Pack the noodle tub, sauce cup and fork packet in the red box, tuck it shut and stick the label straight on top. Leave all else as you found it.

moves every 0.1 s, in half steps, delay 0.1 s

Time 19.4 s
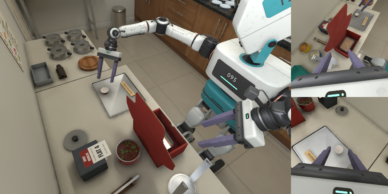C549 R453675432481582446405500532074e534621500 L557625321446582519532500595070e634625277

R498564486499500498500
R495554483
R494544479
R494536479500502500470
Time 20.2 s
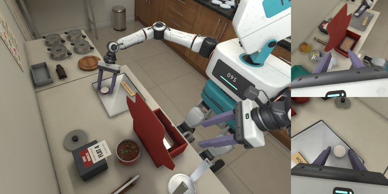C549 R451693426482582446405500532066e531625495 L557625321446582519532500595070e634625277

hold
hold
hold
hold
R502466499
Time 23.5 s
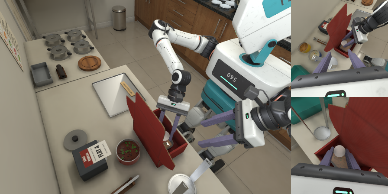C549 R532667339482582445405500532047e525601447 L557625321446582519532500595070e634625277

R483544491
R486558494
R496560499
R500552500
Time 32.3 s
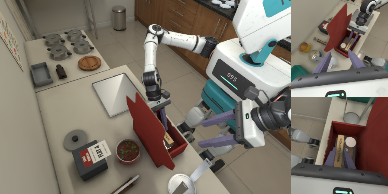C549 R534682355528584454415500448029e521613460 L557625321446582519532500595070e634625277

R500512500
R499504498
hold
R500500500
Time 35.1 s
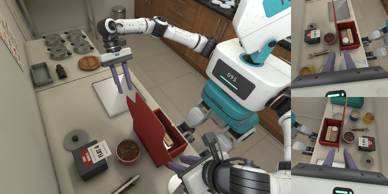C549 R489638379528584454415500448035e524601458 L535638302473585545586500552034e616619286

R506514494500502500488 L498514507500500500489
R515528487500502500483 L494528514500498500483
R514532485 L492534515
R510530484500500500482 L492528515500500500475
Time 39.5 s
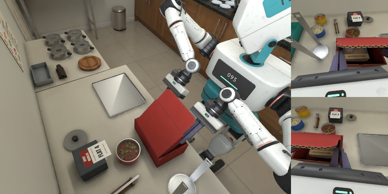C549 R524666376444575465454507589009e537578460 L549665334442574466443493582002e615620286

hold
hold
R500500500500500500509
hold
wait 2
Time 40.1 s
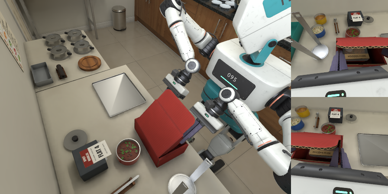C549 R524666376444575465454507589018e537578460 L549665334442574466443493582002e615620287

hold
hold
R506490505503500497500
R521468514505500490500
R527454527506498486503e521482556
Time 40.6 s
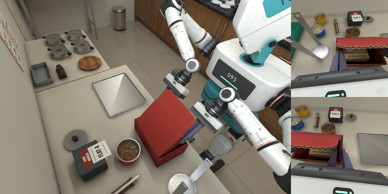C549 R525664377446577467454506589018e538576462 L549665334442574466443493582002e615620287

R518456538505494482500e518496580
R496466549499488482510e509530610
R468478560491482484500e504570641
R450490555487480485513
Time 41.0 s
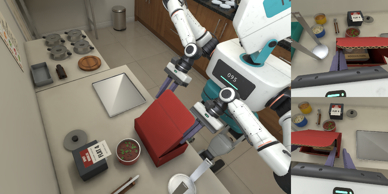C549 R528655384456583465451511586028e541578478 L549665334442574466444493582002e615620287

R444492536485478484500
R445494513485476484518
R446494494485476484500
R446494481485476486519
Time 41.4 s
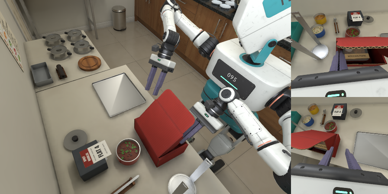C549 R517653393474582449440527575059e542597501 L549665334442574466443493582002e615620286

R446494475485476486500
R448494472483476484520
R449494470483476484500
R448494472485476486519
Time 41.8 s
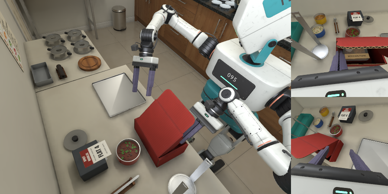C549 R505652387495577437432544559098e537603499 L549665334442574466444493582002e615620287

R448492472485476486500
R460494479486482488500
R480498489
R495498497
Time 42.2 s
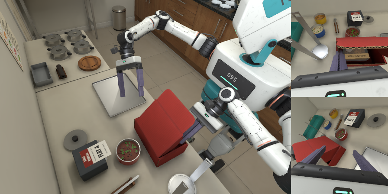C549 R494650382516569429429558541117e530607489 L549665334442574466444493582002e615620287

hold
hold
R512512465497494497500e491498478
R529524430491488492500e480504454
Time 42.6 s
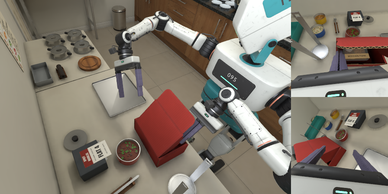C549 R494650381516568429429559540117e529607486 L549665334442574466443493582002e615620287

R535530416491488492500
R534528419491488492500
R534526419491488490500
R534526419491488490500
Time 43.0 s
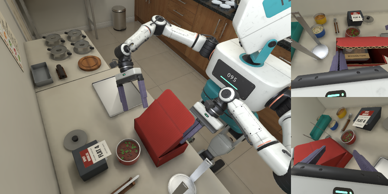C549 R501656365527563427430564530117e525610476 L549665334442574466444493582002e615620287

R534526420491486492500
R535526424491488492500
R538526438492492494500
R537522457495494497500
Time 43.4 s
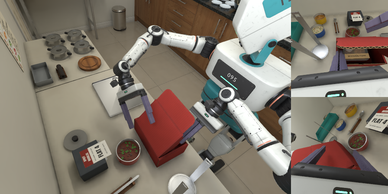C549 R509661347538556426432571518117e521617461 L549665334442574466444493582002e615620287

R535518477498498499500
R530514489 L498506499501500498516
R517510495
hold
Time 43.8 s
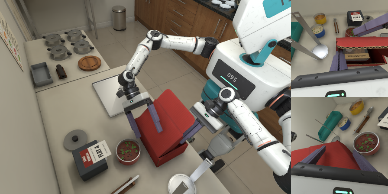C549 R517665341541553426433572515117e521620458 L549665334442574467444493582002e615620287

L499506498
hold
hold
L502496501
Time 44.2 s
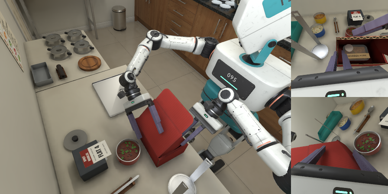C549 R518666340541553426433572515117e520620458 L549666334443575467443494582018e615620286

L518476511504500493500e501474502
L534454521508500485496e504436507
L538438530508502485500e509412514
L536430535504504486495e510410518
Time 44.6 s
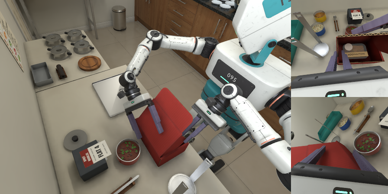C549 R517666340541553426433573515117e521620458 L554659337448580470443494582018e616608288

L531422541501506489500e509408529
L527416546498508494496e509412535
R502500501 L521414548497510497500e511414543
L511420549495510497497e510422545
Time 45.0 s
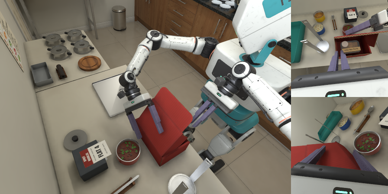C549 R517666340541553426433573515117e521620458 L560643345452583472447497585010e618593293

L485438546496506501500e490446549
L457454545495502506497e472466551
L441466541494500508500e466478552
L442474537495500510500e468486547
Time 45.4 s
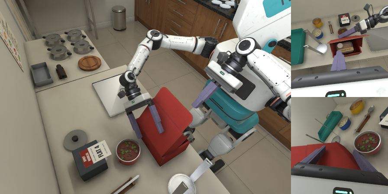C549 R518666340541553426433573515117e521620458 L557629355450582471451500587000e616580304

L465486521e483492526
L487496506
hold
L500500500
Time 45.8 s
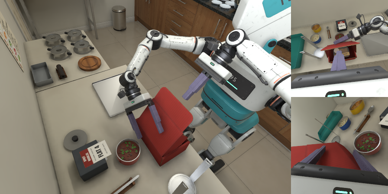C549 R518666340541553426433572515117e521620458 L549625360447579469451500587000e611578311

L498500499
R502500499500498500500 L479498492500494500500
L460500487500490500500
R502500501 L468510491
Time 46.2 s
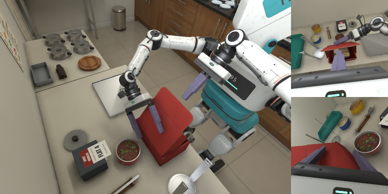C549 R518666340541553426433573515117e520620458 L547625360447579469449500586000e611578311

L486516496499498502500
L504520501497500505500
L512532507497500505500
L514540506497500505500
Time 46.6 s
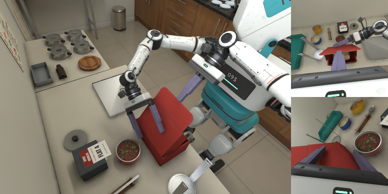C549 R518665340541553426433573514117e521620458 L544627359446577466447500585000e609579313

L517546507497500505500
L521556508495500506500
L519566509495500506500
R502504501500498500497 L512574507495500506500
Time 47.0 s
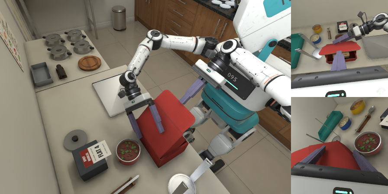C549 R518665340541553426432572514118e521620458 L549636362442572463447500585000e607580315

R505504503497496503500 L506576505494500508500
R507506504497494505500 L499576498494498508500
R508508506498492507497 L494574495494500508500
R510508505499492509500 L486568490496500507500
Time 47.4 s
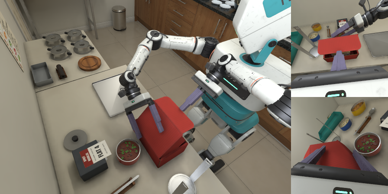C549 R518665340541552425431571512115e520621459 L551650363438568461447500584000e602583318

R508508506497492509500 L481560487498500507500e480524510
R507508504496492507500e501496502 L478550484
R506508505498494507500e500494500 L478540484
R505506503498494507497 L478526484
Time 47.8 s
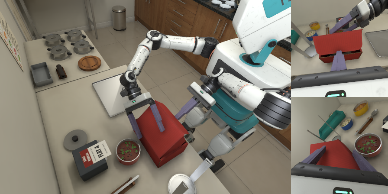C549 R519666341542552426426567506114e521620460 L547664361435564459447500585000e596590320

R503506503498494507500 L481516485
R506508505495492512500 L488508487498504501500
R506510506493488517495 L497506490500510500500
R507510508489486520500 L503506495500508500500
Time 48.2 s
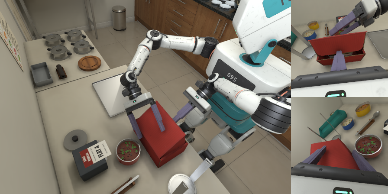C549 R519667342542553426423564502111e521621460 L544667358434564460448500585000e596591319

R507512510488484522496 L506504500499502498500
R505514511489482524500 L513486509504500493500
R505516511487480527496 L520466511507502488500
R504516511485480527500 L519454494501508483500
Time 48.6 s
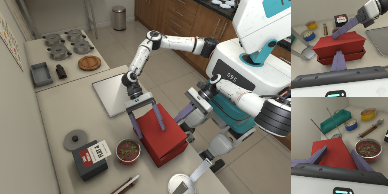C549 R520669344542552426414550487103e521624463 L546667359435566463451500587000e598590316

R504516511485480527500 L517448480494514479500
R501514510485480527500 L515448473490518476500
R500514508487482527496 L516450470490518476500
R498512507490486522500 L516448470491518478500
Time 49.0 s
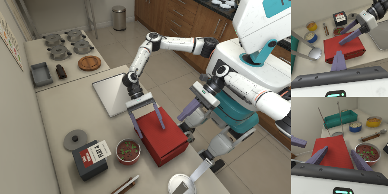C549 R521672346542552426409527467095e521628466 L550654355443576467462511592000e610584306

R499510504491488517500 L515452473491516478500
R499506502 L507470483494510487500
hold
R498504501501500502500
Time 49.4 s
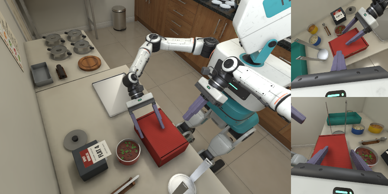C549 R521673347542553426410517460095e521629466 L553646350450581469473519594000e615583302

hold
hold
L500500500499500498500
R493486504501500502497 L484500495495506497510
R483454512501500502497 L452500487484518495500e487500512
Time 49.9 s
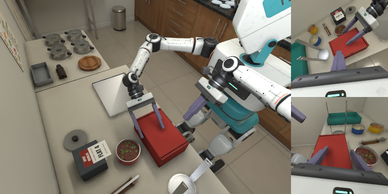C549 R521673347542553426410516460095e521629466 L553646350450581468473520594000e615582303

R472436532504504505478 L432500483477524492519e479500519
R468446558510508512500 L428498484475526493500
R465462578515510514460 L428500484475528493510
R466470586517510516469e521454563 L426500485477528492500
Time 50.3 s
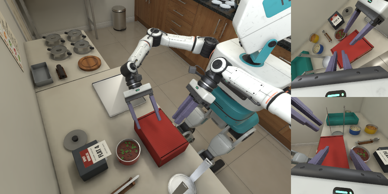C549 R515661357536559428407513464068e523619476 L538646347449578464493538592028e609584307

R465474590518510518467e524456559 L426498483477528492509
R465474590520512517500 L428498482475528493500
R465474590519512515473 L426500485475528495509
R463474591517510516500 L426502485475526495500
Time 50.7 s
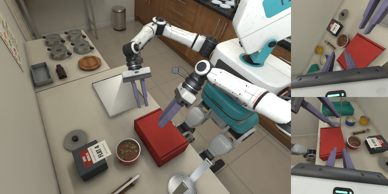C549 R508656375523571433404506473024e527613486 L524646343446575461512552585038e605586310

R471480570514508512500 L424508484475526493508
R488492531508504506500 L421514482477528492500
R497500505 L419522481477528494504
L415534482477528494500
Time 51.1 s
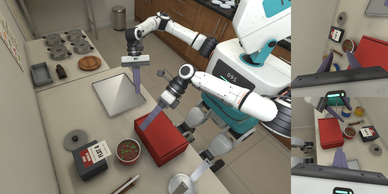C549 R502652389512579440402499480000e532610494 L505648339442570459534566567059e597591316

L414542485477528492500
L413552483477526494500
L415560482478524496500
L416564484480524496500
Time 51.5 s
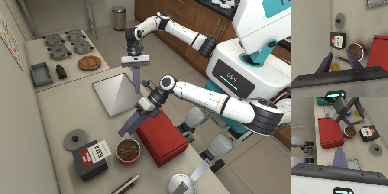C549 R502652389512579440402499479000e532610494 L485658334438567459549574546059e589602324

L436550488484518496500
L471524494
hold
hold
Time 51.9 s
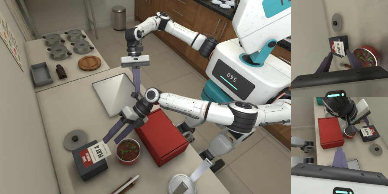C549 R502652389512579440402499479000e532610494 L475667332436564459555576534059e585609329

hold
L481516493
L462530485
L459536483
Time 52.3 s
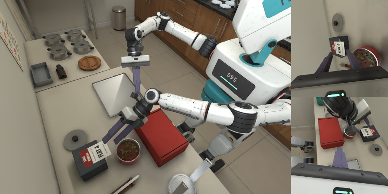C549 R502652389512579440402499479000e532610494 L473668331435564459555577534059e585611330

L468530483500500500460
L479520487500502500460
L490510495500502500460
L497504497500500500460
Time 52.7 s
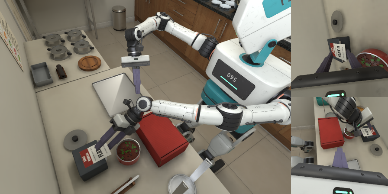C549 R502652389512579440402499479000e532610494 L466674328435565460555576534047e582620337

L498502501501500502474
hold
hold
hold
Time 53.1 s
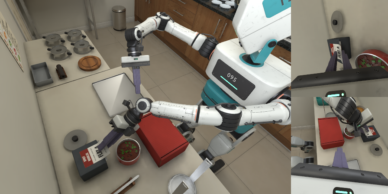C549 R502652389512579440402499479000e532610494 L465675328435564460555577534009e582621337

hold
hold
L500476500
L500454500
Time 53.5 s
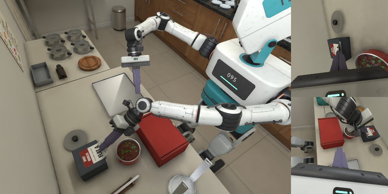C549 R502652389512579440402499479000e532610494 L466675328435564460555577534000e582621337

L502444501
L507440502
L523436508
L545434516498500501500
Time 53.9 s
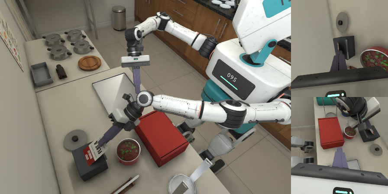C549 R502652389512579440402499479000e532610494 L467661328435564460555577534000e584611334

L565442522e533422452
L579458526499498502500
L588476529499498502500
L591492531
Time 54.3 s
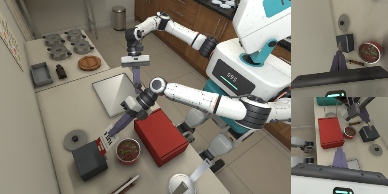C549 R502652389512579440402499479000e532610494 L479650333434563459553578533000e590598325

L593500530498500501500
L593502532499498502500
L593502532499498502500
L593502532
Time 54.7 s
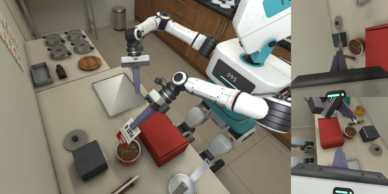C549 R502652389512579440402500479000e532610494 L500649340432560458551580532000e598589318

L592500533498498501500
L592500533499498502500e522470504
L593502532499500502500e521470506
L588502529498498501500
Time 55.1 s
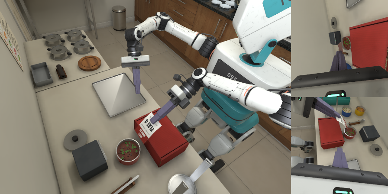C549 R502652389512579440402500479000e532610494 L523649348431558457549582531000e605580317

L553502517
L516502505
hold
hold
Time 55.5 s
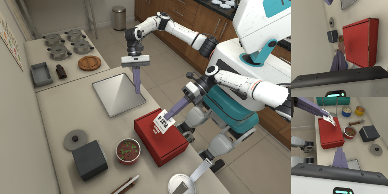C549 R502652389512579440402499479000e532610494 L532649351431557456549582530000e606579318

R515508466 L500528500
R529516430 L500554500
R531520417e477486446 L505548503
R532520421e482482447 L512532507
